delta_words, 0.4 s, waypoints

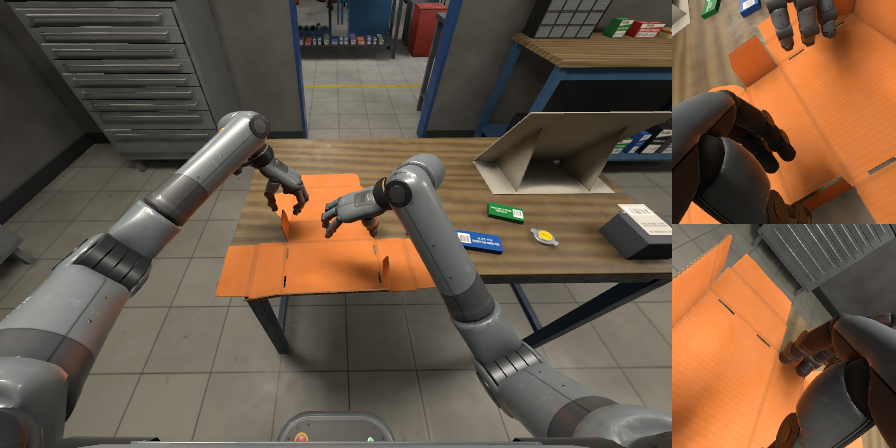R 35 469 389, -4 97 23, -100 -5 4, 92, tips 17 -8 123, 29 101 125, 6 101 125, -17 101 121. L -137 488 487, -15 98 -11, -99 -16 -5, 39, tips 17 -19 124, 26 -75 125, 6 -75 124, -13 -41 67. Base. Head 0 49. Camera 1390, 0 75 66, 100 0 0

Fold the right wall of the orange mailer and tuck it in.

R left 17 down 67 away 12 tipaway 1 ccw 3 tipright 1 close 1t500500500i500500500m500500500r500500500 L left 1 tipaway 0 open 1t500500500i500500500m500500500r500500500
